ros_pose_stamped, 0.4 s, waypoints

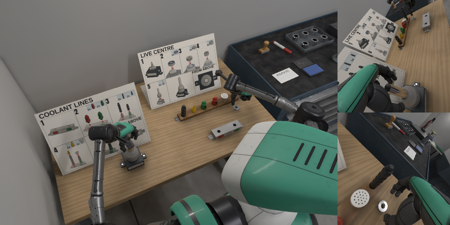R 562 -344 927, -1 0 -100, 18 -98 0, 49, tips 15 15 125, 24 78 125, 6 79 125, -10 41 66, -21 39 60. L 501 252 1013, 0 0 -100, -61 79 0, 54, tips 15 -12 125, 24 -82 126, 7 -80 125, -10 -40 66, -21 -39 60. Base. Camera -101 337 1932, 57 -25 -78, -42 -91 -1
right_pose: {position: {x: 0.5623, y: -0.3439, z: 0.9267}, orientation: {x: -0.996, y: -0.088, z: 0.004, w: 0.002}}
right_gripper: {position: 0.0488}
right_thumb: {thumb_x: 0.0149, thumb_y: 0.0148, thumb_z: 0.1245}
right_index: {index_x: 0.0236, index_y: 0.0784, index_z: 0.1251}
right_middle: {middle_x: 0.0060, middle_y: 0.0790, middle_z: 0.1250}
right_ring: {ring_x: -0.0097, ring_y: 0.0406, ring_z: 0.0662}
right_little: {little_x: -0.0215, little_y: 0.0390, little_z: 0.0599}
left_pose: {position: {x: 0.5008, y: 0.2519, z: 1.0128}, orientation: {x: -0.323, y: 0.947, z: 0.001, w: 0.001}}
left_gripper: {position: 0.0535}
left_thumb: {thumb_x: 0.0155, thumb_y: -0.0121, thumb_z: 0.1246}
left_index: {index_x: 0.0238, index_y: -0.0815, index_z: 0.1258}
left_middle: {middle_x: 0.0067, middle_y: -0.0798, middle_z: 0.1253}
left_ring: {ring_x: -0.0098, ring_y: -0.0402, ring_z: 0.0661}
left_little: {little_x: -0.0212, little_y: -0.0388, little_z: 0.0596}
base: {forward: 0.0000, left: 0.0000, turn_left: 0.000}

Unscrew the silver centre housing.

right_pose: {position: {x: 0.5629, y: -0.3437, z: 0.9266}, orientation: {x: -0.996, y: -0.088, z: 0.004, w: 0.002}}
right_gripper: {position: 0.0486}
right_thumb: {thumb_x: 0.0154, thumb_y: 0.0153, thumb_z: 0.1242}
right_index: {index_x: 0.0237, index_y: 0.0783, index_z: 0.1252}
right_middle: {middle_x: 0.0060, middle_y: 0.0785, middle_z: 0.1252}
right_ring: {ring_x: -0.0097, ring_y: 0.0408, ring_z: 0.0663}
right_little: {little_x: -0.0205, little_y: 0.0390, little_z: 0.0599}
left_pose: {position: {x: 0.5003, y: 0.2502, z: 1.0110}, orientation: {x: 0.119, y: 0.993, z: 0.000, w: -0.003}}
left_gripper: {position: 0.0309}
left_thumb: {thumb_x: 0.0150, thumb_y: -0.0221, thumb_z: 0.1246}
left_index: {index_x: 0.0239, index_y: -0.0679, index_z: 0.1258}
left_middle: {middle_x: 0.0067, middle_y: -0.0683, middle_z: 0.1252}
left_ring: {ring_x: -0.0098, ring_y: -0.0403, ring_z: 0.0663}
left_little: {little_x: -0.0210, little_y: -0.0388, little_z: 0.0596}
